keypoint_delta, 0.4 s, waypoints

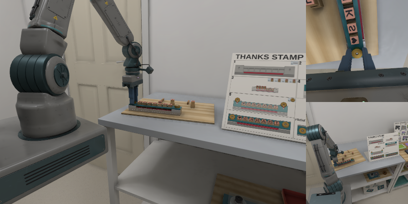R -91 222 808, 0 100 1, -38 0 -92, 23. Base. Camera 276, 0 27 96, 100 0 0

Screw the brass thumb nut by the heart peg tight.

R499500501518500477483500521 B500500500
